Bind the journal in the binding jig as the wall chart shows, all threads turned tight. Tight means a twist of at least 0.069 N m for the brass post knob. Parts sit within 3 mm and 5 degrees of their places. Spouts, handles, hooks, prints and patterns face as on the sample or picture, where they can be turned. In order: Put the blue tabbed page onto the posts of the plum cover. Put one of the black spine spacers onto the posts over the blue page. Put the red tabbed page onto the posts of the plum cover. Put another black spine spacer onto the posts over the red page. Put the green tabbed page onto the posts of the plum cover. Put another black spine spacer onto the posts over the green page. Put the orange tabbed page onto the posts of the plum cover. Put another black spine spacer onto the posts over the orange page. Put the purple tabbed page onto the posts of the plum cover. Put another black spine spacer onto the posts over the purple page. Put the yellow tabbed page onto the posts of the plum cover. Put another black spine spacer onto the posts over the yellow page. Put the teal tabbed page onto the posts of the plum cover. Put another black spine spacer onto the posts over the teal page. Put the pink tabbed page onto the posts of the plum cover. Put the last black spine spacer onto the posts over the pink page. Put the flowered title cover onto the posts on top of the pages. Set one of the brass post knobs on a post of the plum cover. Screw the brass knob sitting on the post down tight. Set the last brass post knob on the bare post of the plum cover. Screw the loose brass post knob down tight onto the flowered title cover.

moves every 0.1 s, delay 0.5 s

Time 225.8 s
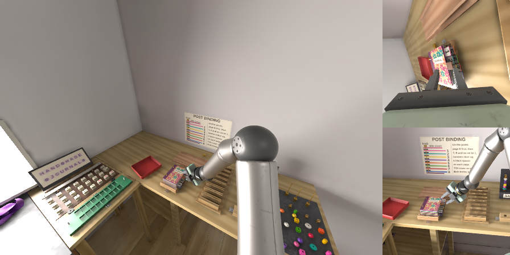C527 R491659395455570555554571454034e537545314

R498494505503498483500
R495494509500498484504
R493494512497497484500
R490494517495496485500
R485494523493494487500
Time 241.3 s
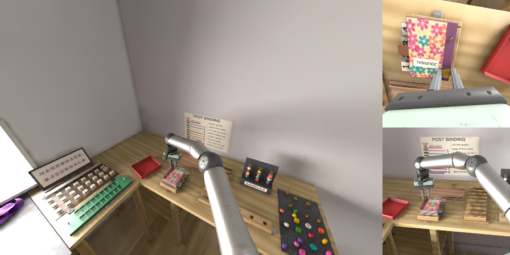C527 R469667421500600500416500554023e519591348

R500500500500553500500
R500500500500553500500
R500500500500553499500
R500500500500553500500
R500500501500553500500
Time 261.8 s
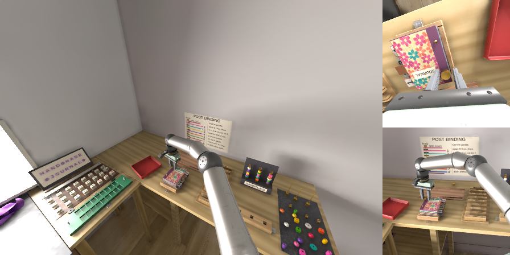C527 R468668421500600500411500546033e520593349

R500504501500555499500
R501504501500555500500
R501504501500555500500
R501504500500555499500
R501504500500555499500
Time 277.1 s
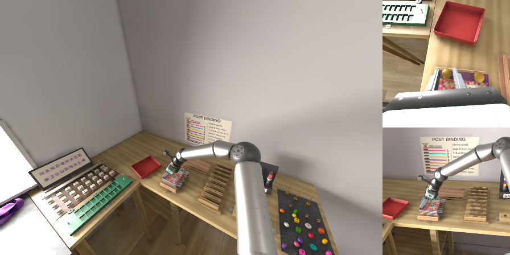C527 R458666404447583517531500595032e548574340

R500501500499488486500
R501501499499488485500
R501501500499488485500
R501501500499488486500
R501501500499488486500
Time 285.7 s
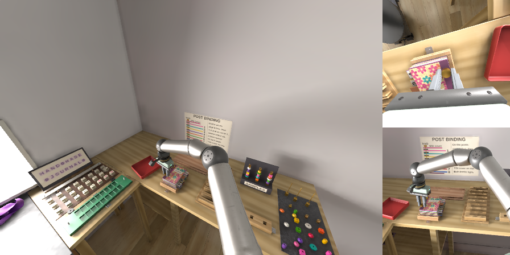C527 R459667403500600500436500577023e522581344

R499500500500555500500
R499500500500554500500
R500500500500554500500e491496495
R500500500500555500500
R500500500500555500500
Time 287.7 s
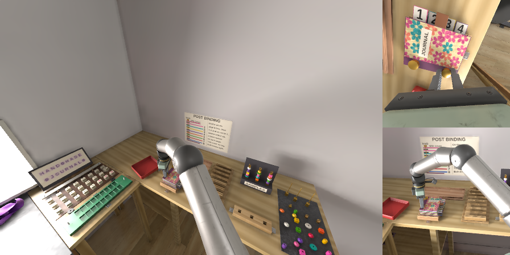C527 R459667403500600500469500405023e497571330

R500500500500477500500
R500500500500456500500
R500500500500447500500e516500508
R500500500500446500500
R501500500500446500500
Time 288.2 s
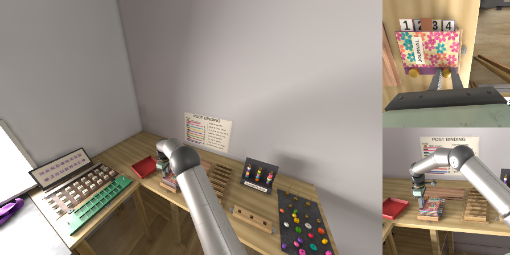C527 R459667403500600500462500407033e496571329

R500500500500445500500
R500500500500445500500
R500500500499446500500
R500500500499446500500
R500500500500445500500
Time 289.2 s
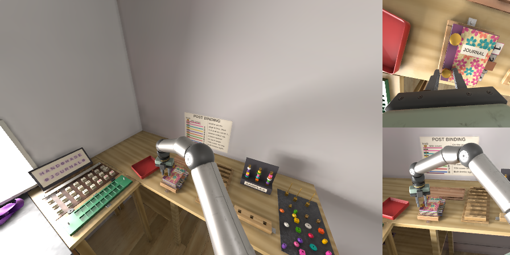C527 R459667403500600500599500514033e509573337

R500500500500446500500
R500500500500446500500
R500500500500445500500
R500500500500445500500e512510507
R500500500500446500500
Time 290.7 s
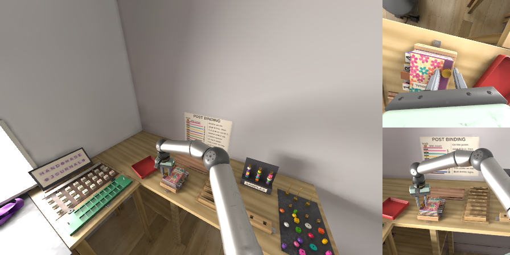C527 R459667403500600500401500487033e526586347

R500501500500552500500
R500500500500555500500
R500500500500555500496
R500501500500555500500e494492495
R500501500500554500500
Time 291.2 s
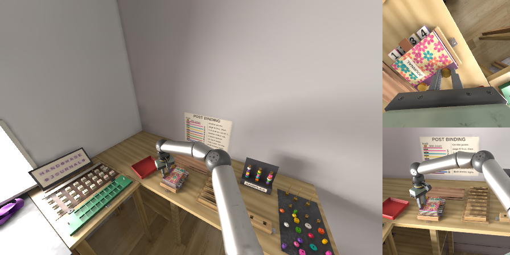C527 R459667403500600500407500462023e527588348

R500500500500554500500
R500500500500555500500
R500501500500555500500
R500501500500555500500e492494496
R500500500500555500500
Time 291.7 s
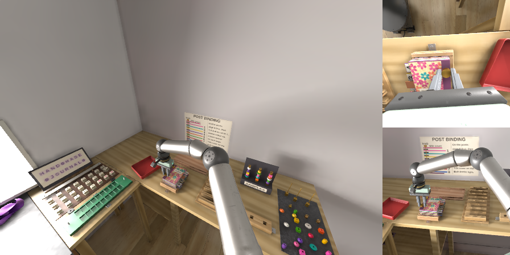C527 R459667403500600500428500569023e523583345

R500500500500554500500
R500501500500554499500
R500501500500554500500
R500500500500555500500
R500501500500555500500
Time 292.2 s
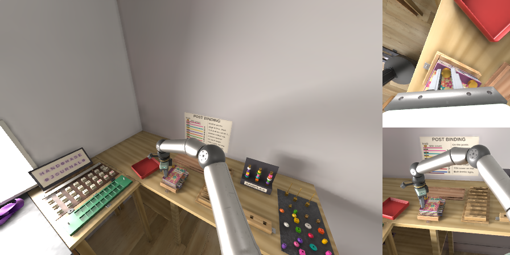C527 R459667403500600500524500597023e518578342

R500501500500554500500e490497496
R500501500500554500500
R500500500500555500500
R500501500500555500500
R500501500500554500500
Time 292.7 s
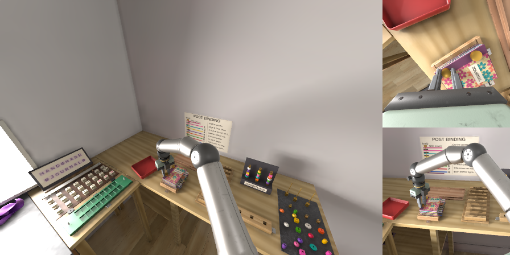C527 R459667403500600500593500538023e511574338

R500501500500554500500
R500501500500555500500
R500501500500554500500e490499495
R500501500500554500500
R500501500500555500500
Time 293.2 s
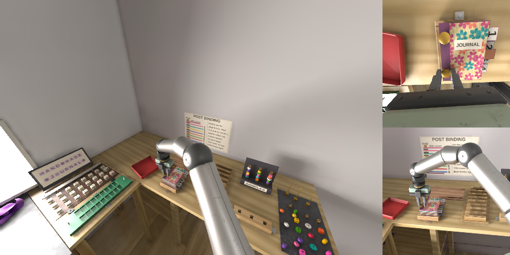C527 R459667403500600500579500439023e505572334

R500501500500551500500
R500500500500531500500
hold
R500500500500501500500
hold
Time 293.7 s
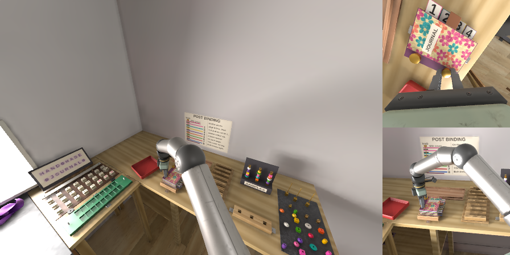C527 R459667403500600500477500403023e498571331

R500500500500496500510
R500500500500477500500
R500500500500456500500
R501500500500447500500
R500500500500446500500
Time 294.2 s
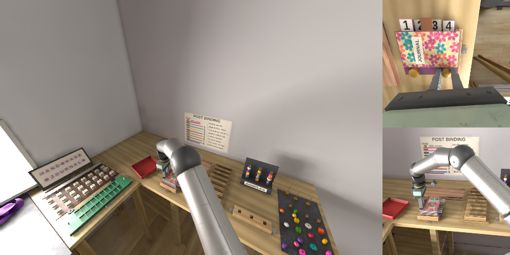C527 R459667403500600500460500408023e496571329

R500501500500446500500e515503509
R500500500500445500500
R501500500500445500500
R500500500500445500500
R500500500500445500500
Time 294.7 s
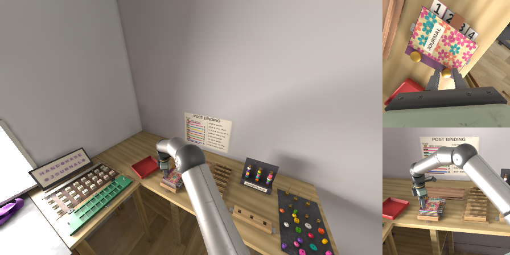C527 R459667403500600500535500406033e501571332

R500500500500446500500
R500500500500446500500
R500500500500445500500e513506508
R500500500500445500500
R500500500500446500500
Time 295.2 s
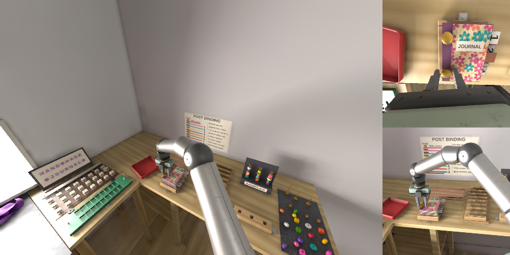C527 R459667403500600500599500484033e508573336

R500500500500446500500
R500500500500445500500
R500500500500445500500e512509508
R500501500500445500500
R500501501500446500500
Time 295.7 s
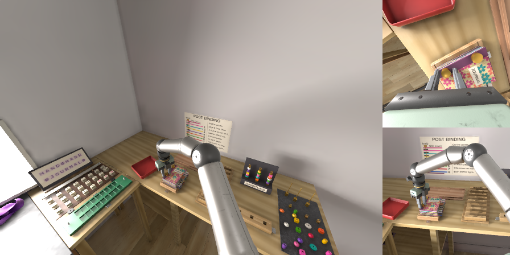C527 R459667403500600500564500577033e515576340

R500500500500446500500
R499500500500445500500
R500500500500445500500e510510506
R500500500500445500500
R501500500500453500486
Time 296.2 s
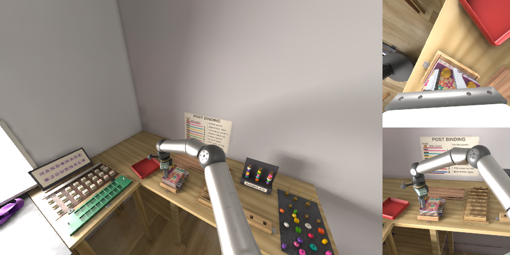C527 R459667403500600500466500594033e520580343

R500501499500492500500
R499500500500533500500
R499500500500552500500e494494496
R500500500500555500500
R500500500500555500500
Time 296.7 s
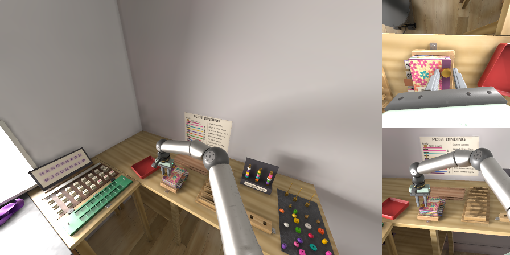C527 R459667403500600500402500522024e525585346

R500500500500555500500
R500500500500555500500
R499500500500555500500
R499500500500554499500
R500500500500554499500e491494495
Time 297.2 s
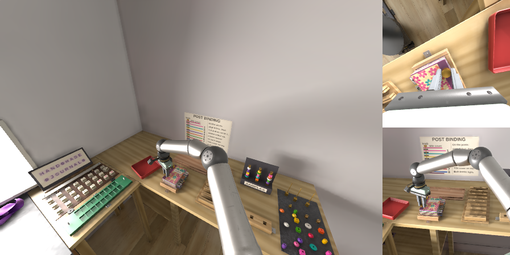C527 R459667403500600500452500588023e521581344

R500500500500555500500
R500500500501555500500
R500500501500555500500
R500500501500555500500
R500500501500554500500
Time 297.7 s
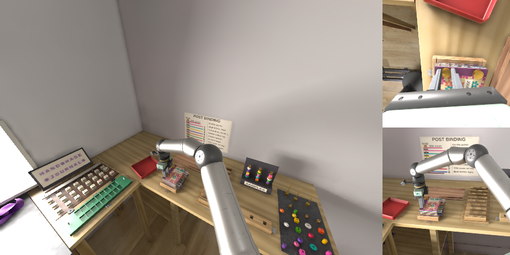C527 R459667403500600500552500585023e516577341

R500500501500554500500
R500500501500555500500e490497494
R500500500500555499500
R500500500500554499500
R500500500500554500500
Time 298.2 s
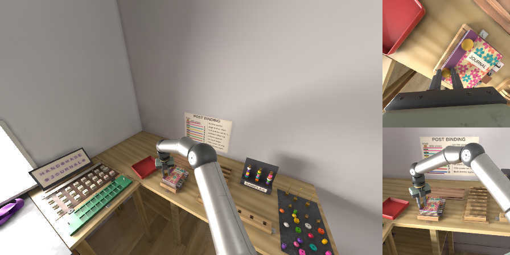C527 R459668403500600499599500487023e509574337

R501500500500555500500
R500500500500555499500
R500500500500555499500
R500500499500551500500e491500495
R500500499500531500500
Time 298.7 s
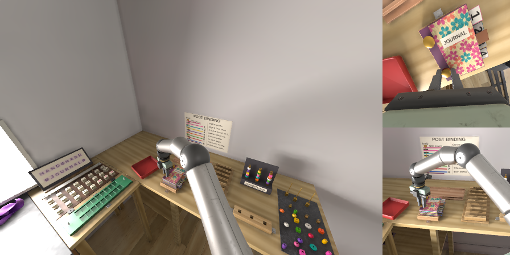C527 R459667403499600500539500408023e502572333

R500500500500511500500
hold
hold
R500500500500476500510
R500500500500453500500
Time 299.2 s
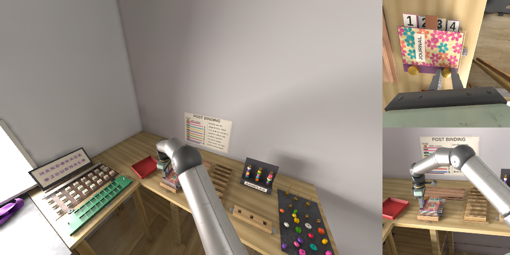C527 R459667403500600500462500408023e497571330

R501501500500446500500
R500501500500446500500
R500500500500445500500
R500499500500445500500
R500500500500446500500e515503508
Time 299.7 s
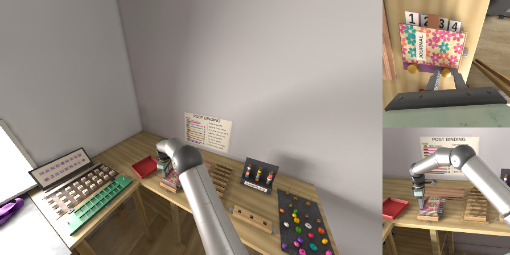C527 R459667403500600500494500400033e499571331

R500500500500446500500
R501500500500446500500
R500500500500446500500
R500501500500446500500
R500500500500445500500
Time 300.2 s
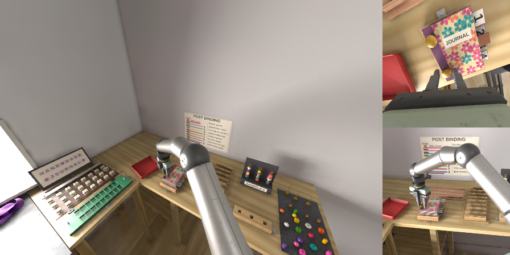C527 R459667403500600500583500444033e506572335

R500500500500445500500
R500500500500446500500e513507508
R500500500500446500500
R500500500500446500500
R500501500500446500500
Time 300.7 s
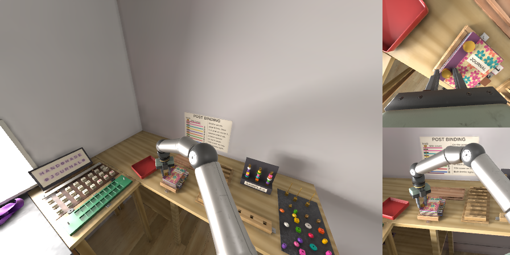C527 R459667403500600500585500553033e512574338

R500502500500445500500
R500502500500445500500
R500502500500446500500e511511507
R500502500500446500500
R500502500500446500500
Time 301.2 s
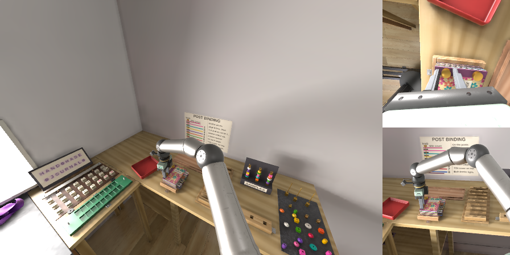C527 R459668403500600500509500600033e518578342

R500502500501445500500
R501502501501453500486
R501502501500491500500e503504502
R500502502500532500500
R500502502500551500500
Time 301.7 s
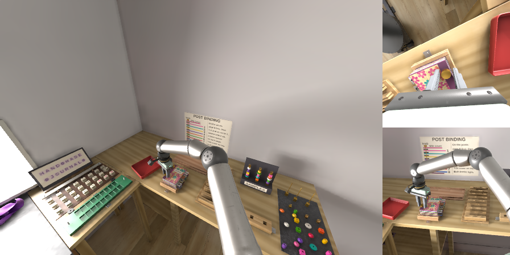C527 R459668403500600499418500558033e523584346

R500502501501555500495
R501502501501555500500
R501502500500555500500e492493496
R501502500500555500500
R501502500500556500500
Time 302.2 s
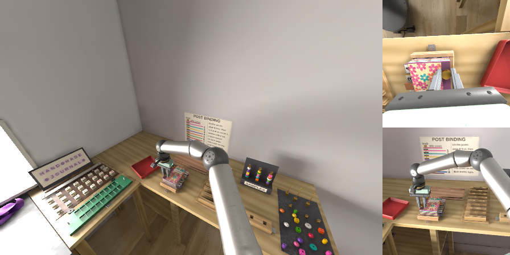C527 R459668403500600500427500568023e523584345

R501502500500555500500
R501502499500555500500
R501502499500555500500
R501502499499555500500e491495495
R501502499499556500500
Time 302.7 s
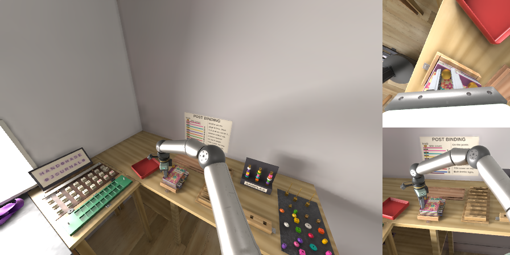C527 R459668403500600500511500599023e518579342

R500502498500555500500
R500502498500555500500
R500502499499556500500
R499502499499556500500e489498495
R499502499500556500500
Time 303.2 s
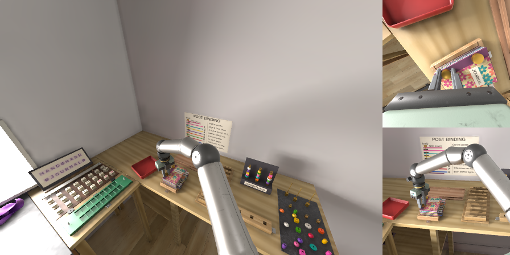C527 R459668404500600500590500543023e512575339

R499502499500555500500
R499502499500555500500
R499502499500556500500
R499502499500556500500
R499502500500556500500
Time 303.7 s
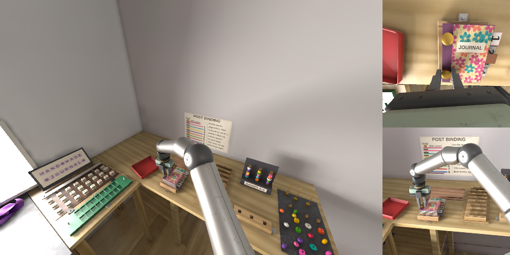C527 R459669403500600500578500437023e506573335

R500502500500553500500
R501502500500538500500e494500497
R500502500500521500500
R500502500500510500500
hold
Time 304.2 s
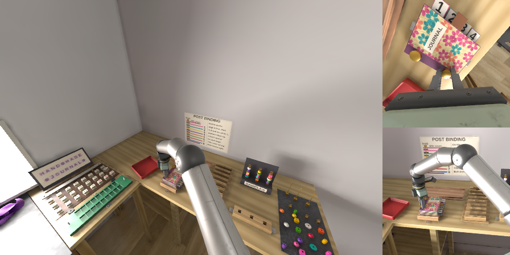C527 R459668403500600500497500400023e498572331

hold
R500501500500509500500
R500500500500517500500
R500499500500519500500
R500499500500517500510
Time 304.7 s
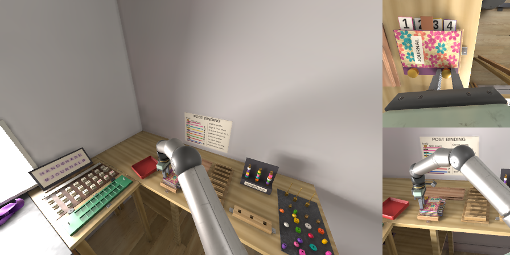C527 R459669403500600500461500408023e496572330

R500499500500512500500
R500498500500506500500
hold
hold
hold
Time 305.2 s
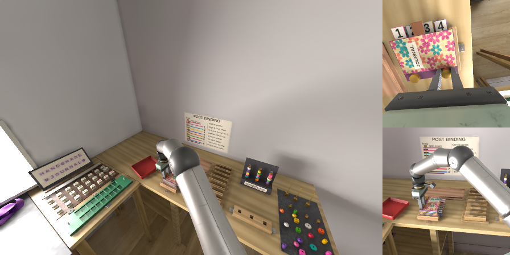C527 R459668403500600500440500420033e495572329

R500496500
R500492500
R500487501
R501484502500499500500
R505485508500495500500
R508490514500492500500
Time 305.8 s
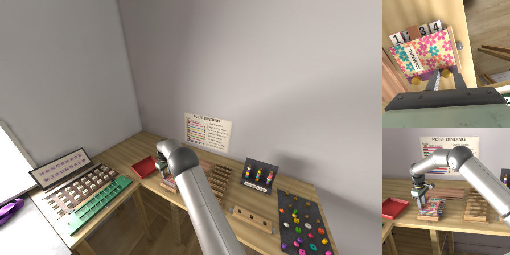C527 R459667403500600500436500423033e494572329

R511496519500489500500
R513500522500487500500
R513501524500486500500
R513501523500487500500
R511504519500489500500
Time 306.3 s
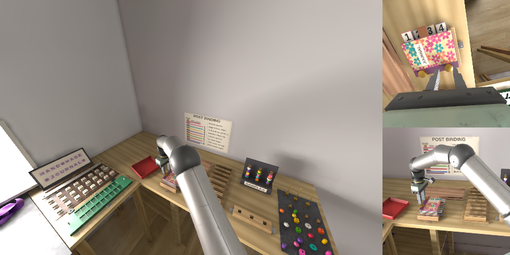C527 R461660407500600500441500419033e496571329

R507508514500492500500
R504512508500496500500
R501514503
R500512500
R500509499
